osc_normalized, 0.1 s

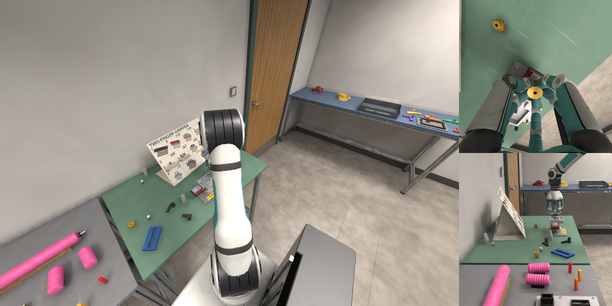R 448 -359 107, 0 1 -100, -89 46 0, 21, tips 0 -18 146, 17 -6 145, 13 13 146, -10 16 146, -19 -4 146. Base. Camera -7 116 771, 47 -62 -63, -80 -60 0

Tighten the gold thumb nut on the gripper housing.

[0.000, 0.000, 0.000, 0.000, 0.000, 0.000, 0.92, 0.000, 0.000, 0.000, 0.000, 0.000, 0.000, 0.000, 0.000, 0.000, 0.000, 0.000, 0.000, 0.000, 0.000, 0.000, 0.000, 0.000, 0.000]
